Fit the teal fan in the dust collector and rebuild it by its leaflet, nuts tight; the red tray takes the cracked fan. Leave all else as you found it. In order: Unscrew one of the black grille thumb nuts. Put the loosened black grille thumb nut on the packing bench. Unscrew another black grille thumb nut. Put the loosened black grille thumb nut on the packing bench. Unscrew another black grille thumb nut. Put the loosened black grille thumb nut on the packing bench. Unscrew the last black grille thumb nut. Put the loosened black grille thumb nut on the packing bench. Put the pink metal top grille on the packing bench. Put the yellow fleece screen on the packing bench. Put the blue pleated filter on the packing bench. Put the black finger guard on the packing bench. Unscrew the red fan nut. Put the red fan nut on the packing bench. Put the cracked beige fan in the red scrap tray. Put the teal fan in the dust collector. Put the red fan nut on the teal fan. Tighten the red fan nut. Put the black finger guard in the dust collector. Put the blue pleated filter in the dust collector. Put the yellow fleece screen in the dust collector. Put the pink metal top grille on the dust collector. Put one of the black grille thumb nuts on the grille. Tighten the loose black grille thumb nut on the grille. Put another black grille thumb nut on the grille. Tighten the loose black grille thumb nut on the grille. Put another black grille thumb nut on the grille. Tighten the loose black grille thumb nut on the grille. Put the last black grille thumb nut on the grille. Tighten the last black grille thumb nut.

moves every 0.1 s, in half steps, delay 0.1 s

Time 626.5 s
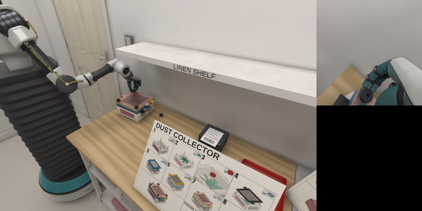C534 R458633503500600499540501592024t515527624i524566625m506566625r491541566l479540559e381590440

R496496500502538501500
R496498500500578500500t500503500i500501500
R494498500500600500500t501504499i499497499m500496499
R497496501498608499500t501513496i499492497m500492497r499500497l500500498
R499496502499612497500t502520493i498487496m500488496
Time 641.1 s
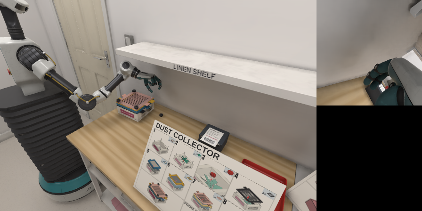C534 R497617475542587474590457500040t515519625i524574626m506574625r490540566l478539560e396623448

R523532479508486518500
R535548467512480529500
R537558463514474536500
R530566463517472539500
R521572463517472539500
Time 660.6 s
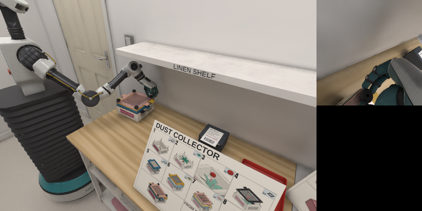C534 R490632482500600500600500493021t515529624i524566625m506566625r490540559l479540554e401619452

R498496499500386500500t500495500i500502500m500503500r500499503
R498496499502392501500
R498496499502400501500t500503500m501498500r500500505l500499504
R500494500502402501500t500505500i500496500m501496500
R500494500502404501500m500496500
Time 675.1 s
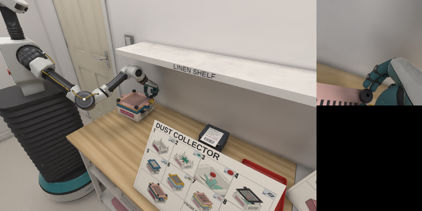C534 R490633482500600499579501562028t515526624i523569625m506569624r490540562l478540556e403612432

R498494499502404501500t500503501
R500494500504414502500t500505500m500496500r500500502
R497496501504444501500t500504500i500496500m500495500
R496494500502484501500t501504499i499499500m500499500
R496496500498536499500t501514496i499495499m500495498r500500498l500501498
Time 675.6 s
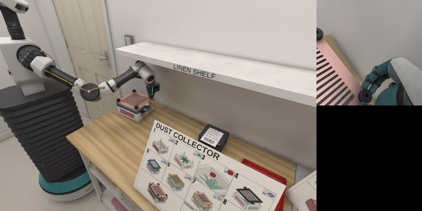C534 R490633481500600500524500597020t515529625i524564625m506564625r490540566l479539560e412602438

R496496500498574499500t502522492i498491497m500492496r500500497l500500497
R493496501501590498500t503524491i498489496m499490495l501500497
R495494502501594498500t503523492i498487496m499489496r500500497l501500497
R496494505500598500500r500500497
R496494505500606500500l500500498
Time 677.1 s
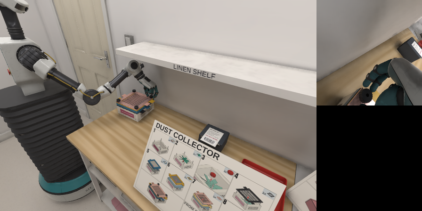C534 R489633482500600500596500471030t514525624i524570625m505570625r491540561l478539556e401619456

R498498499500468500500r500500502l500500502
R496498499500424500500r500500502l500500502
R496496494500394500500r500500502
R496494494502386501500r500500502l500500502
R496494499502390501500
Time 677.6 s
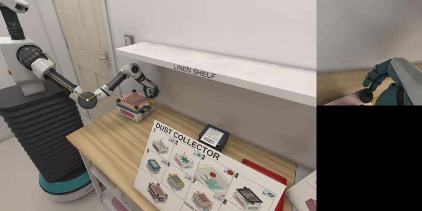C534 R489633481500600499597501524031t515524624i524570625m506570625r491540565l479538558e401617442

R497494501502396501500
R499494502503400499500t500504500i500496500m500495500
R501494498503404499500
R499494497502410501500i500496500m500495500
R497494501502438501500t500503500i500495500m500495500
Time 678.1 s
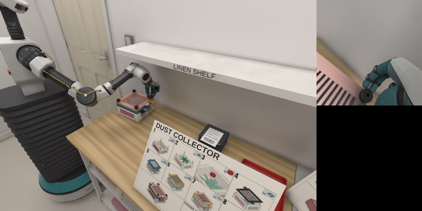C534 R490633481500600499542501591025t515527624i524567625m506566625r491540566l478539560e408605432

R495494502502474501500t500503501m500499500
R496496499500526500500m500501500
R494496498500566500500t500502500m500498499
R494496500501588498500t502511496i499494498m500492497r499501498l501501498
R496496500501596498500t502520492i498490496m499487495r500500497
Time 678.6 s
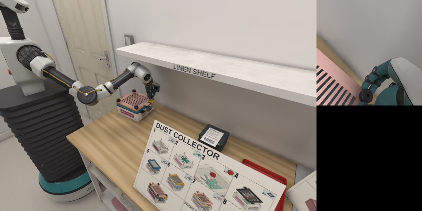C534 R489633481499600500551501586020t515529625i524564626m506566626r491540566l478539560e409604433

R497496501499600497500t502521492i498489496m499485494l501501497
R497496501498606499500t502521492i498488496m499484494r500500497l501500497
R497494501498610499500r500500497
R497494501500614500500t502514496i498492498m500489496l500500498
R496494500498606499500t502516495i498491498m500488496r500500497l500500498
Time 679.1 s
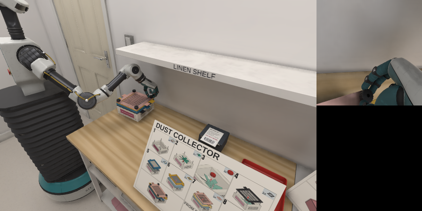C534 R490633482499600500599500512016t515532623i524562625m506564626r490540561l479540556e401616440

R496494500498570499500t502519494i498490497m499487495l500500498
R496494500498530499500t503520493m499486494r500501497l500501498
R494496498t504517494i498491497m499487494l500501498
Rt504513496i498493498m500488495l500501498
Rt504511497i498494498m499489496r499501499
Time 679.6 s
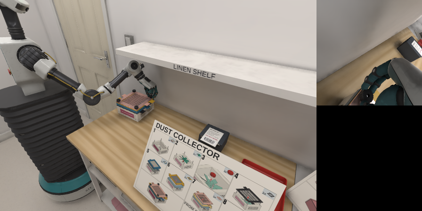C534 R490633482501600501595500470016t514532623i524562625m507564626r491541558l479541552e400619456

Rr499501499l500501499
Rt503510497i499494498m499490496
Rt501505499i500497499m500495498
R494496498499500502500t499500500i500499500m501500500r501499501l500499500
R496496499499476502500t500498500i500502500m500502500
R497496497499430502500t500496500i499504500m500504500
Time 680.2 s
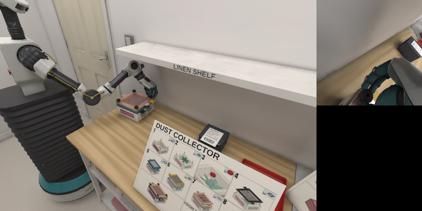C534 R490633482500600500595500470018t514531624i525563626m507566626r490541557l478541551e400619456

R497498497499396502500t501493500i499507500m500505499r500500502l500500501
R497496497500384500500i499507499r499499502l501498503
R498496499502386501500m500502499r499501505l501499505
R498494499502392501500i500501500m500499500r500500504
R497494501504398501500t500505501i500493501m500494500r500500506l500500505
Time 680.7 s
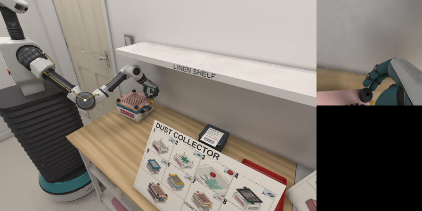C534 R489633481499600499588501547032t515524624i523571625m507571626r490540560l479539554e403613434

R500494500504402500500t500504501i500491501l500500504
R500494500503406499500i500495500m500494500
R497494501503430499500i500498499m500499499
R496494500502466501500t501508498i500495498m499496498r500500499l500500499
R496494499500516500500t502518495i499490498m499492497r500500497l500500497
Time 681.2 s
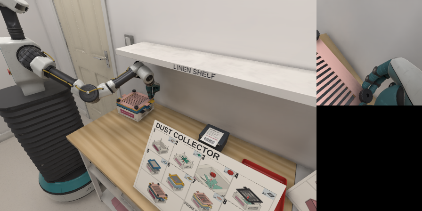C534 R490633481500600499527501596022t515528625i524565626m507565626r490540566l479539560e411602437

R496494499500560500500t503526490i498487496m499488495l501500497
R496494500501586498500t503524491i498487496r500500497
R496494500501596498500i498487495m500488495r500500497l501501498
R497494503501598498500m500487495l501501498
R497494503500602500500t508521493i497488496r500500497l500500498
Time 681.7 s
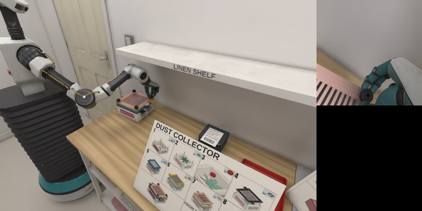C534 R489633481500600500569501573016t511532623i524562625m506564625r490540562l479539556e405608430

R497494501498610499500t510519493i497490497m499487495r500500497l500500498
R497494501498614499500t512517495i497492498m499489496l500500498
R497494501498614499500t512514496i498493498m499491497r500501497l500501498
R496494499498580499500t512511497i498495498m499492497l500501498
R496494499496538499500t512509498i499497499m499492497
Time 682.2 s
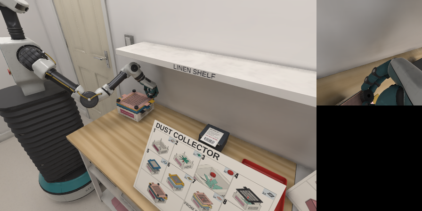C534 R490633482499600501599501487016t509532623i524560625m507565626r490540558l479540553e401619451

Rt507507498r499501499l500501499
Rt501508498i499496499m499487495r499502499
Rt499512496i499494498m499484494
Rt498512496m499484493
Rt498510496m499486494
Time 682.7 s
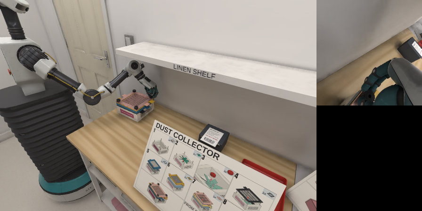C534 R490633482500600500596500470012t520535623i524559624m507566626r490542556l478542551e401619457

Rt499506498i499497499m499492497
R493496495500500500500t500501500i499500500m500499500
Rt500498500i500502500m500502500
Rt500496500i500504500m500503500
hold
R497496497
Rt499495501i500505500m500502499r500499502l500499501
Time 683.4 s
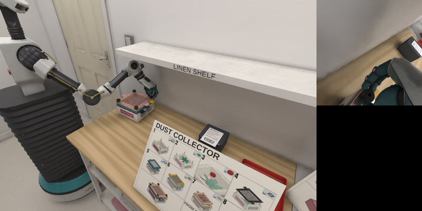C534 R489633482500600500595500470020t519532623i524563625m507570626r490542556l478542551e400619456

Rt498494501i499506500m500501499r501497503l500500503
Rt497494501i499506500m500500499r500498506l500499503
Rm500498500r500499504l501497504
Rt498495500i500503500m500501500r500500503l501498505
Rr500500502
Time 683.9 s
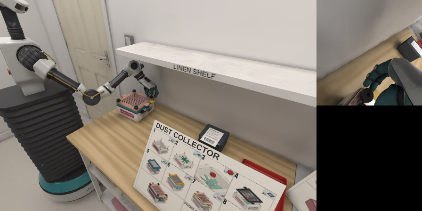C534 R489633482500600500595500470030t517525624i523570625m507571625r490540561l478540555e401619456

R498488499500500500500t499495500i501503500m500504500r500500502
R499466493r500500502l500500502
R502452475500504500500t499497500i500502500r500500502
R508464447500508500500r500500502
R513482421500514500500i500502500m500501500
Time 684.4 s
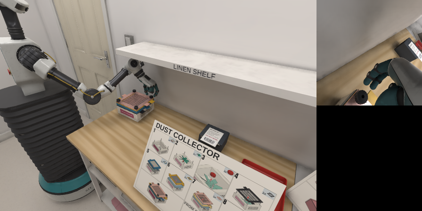C534 R490628480500600500595500469039t516520624i524574625m507574625r490540564l478539559e402617455

R515494409500516500500t500499500
R515498409500516500500t500498500i500502500m500502500
R517502405500518500500
R517504399500522500500t500497500i500502500m500503500
R520508387500528500500
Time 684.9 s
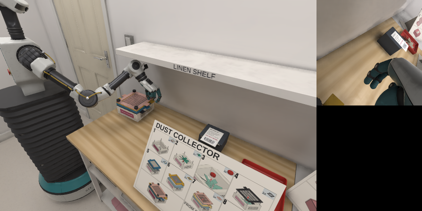C534 R494627458499600500590501457043t515518624i524576625m507576625r490540566l478539560e405612437

R521510379498532499500t500497500i500503500m500503500
R519508372498538499500
R511496371499542497500t500496500i500504500m499503500
R501476375501544498500
R490458390500540500500t500497500i500503500m500503499
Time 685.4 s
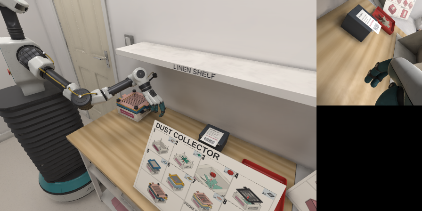C534 R500630427499600500573500432050t515514624i524580625m507580625r490540566l478539560e405602421

R486446412498532499500m500502500
R484446433498524499500
R483452450498516499500t500499500
R485466468500510500500
R491480485
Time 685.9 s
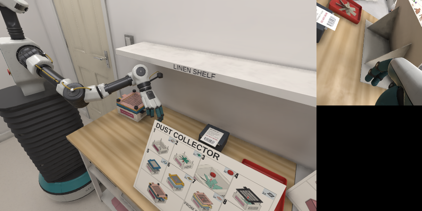C534 R498619405500600500553500415056t515511624i524582625m506583625r490540566l478539560e406590411

hold
hold
hold
hold
hold
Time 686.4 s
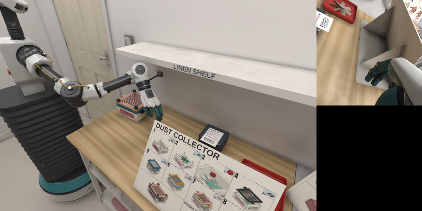C534 R497617403500600500551500414057t515511624i524582625m506583625r490540566l478539560e406588410

hold
hold
hold
hold
hold
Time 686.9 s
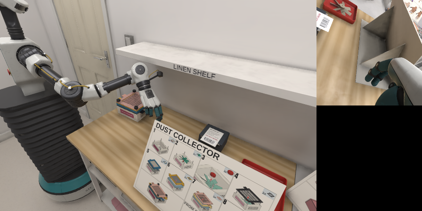C534 R497617403500600500551500414057t515511624i524582625m506583625r490540566l478539560e406588410

hold
hold
hold
hold
hold
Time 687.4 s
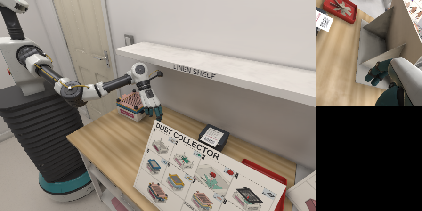C534 R497617403500600500551500414057t515511624i524582625m506583625r490540566l478539560e406588410

done
